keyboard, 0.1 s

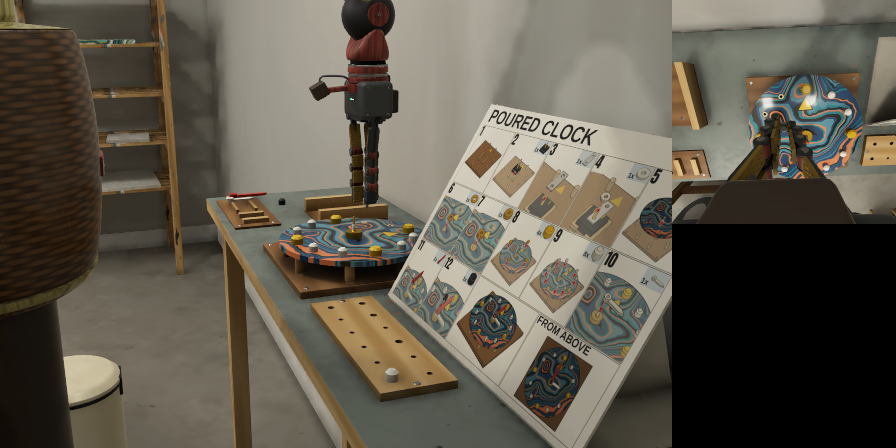R 50 260 1129, 0 100 0, 31 0 -95, 11. Base. Camera 369, 0 27 96, 100 1 0

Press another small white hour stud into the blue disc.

> a1 f5 w11 x11
